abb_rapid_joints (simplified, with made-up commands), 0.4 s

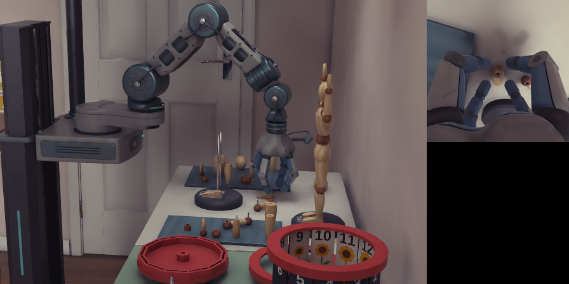R joints 15 -4 38 104 0 39 108, 607 -116 38, -1 0 -100, -48 -88 0, 45, tips 0 -32 157, 32 0 157, 0 32 157, -32 0 157. Torso joints 587. Base. Camera 620 -1902 631, -10 96 -25, 99 11 1
MoveAbsJ [15.3,-4.4,38.2,103.7,-0.2,38.6,107.8], v10, fine, tool0;
g_MoveTo 44.5;
Set_thumb [0.0,-31.8,156.9];
Set_index [32.0,0.0,157.4];
Set_middle [0.0,31.7,157.4];
Set_ring [-32.2,0.0,157.2];
Set_torso [587.4];
Set_base [0.0,0.0,0.0];

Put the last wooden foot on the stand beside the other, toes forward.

MoveAbsJ [15.1,-4.2,39.0,103.5,-0.2,37.8,108.3], v10, fine, tool0;
Set_thumb [0.0,-32.0,156.9];
Set_index [31.7,0.0,157.3];
Set_middle [0.0,31.4,157.6];
Set_ring [-31.7,0.0,157.2];
